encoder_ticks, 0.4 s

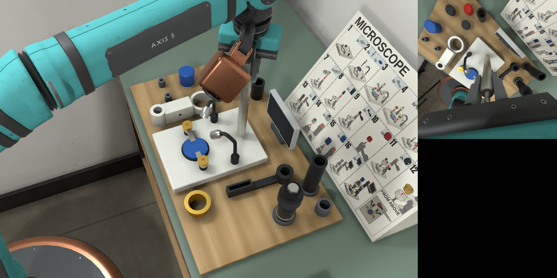R joints -27 6 82 0 92 138, 645 293 248, 0 0 -100, 93 -37 0, 21. Camera 488 -284 864, 8 57 -82, 99 -14 -1
1745,2112,2982,2048,3093,3623,21

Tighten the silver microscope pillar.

1744,2112,2982,2046,3094,3954,11
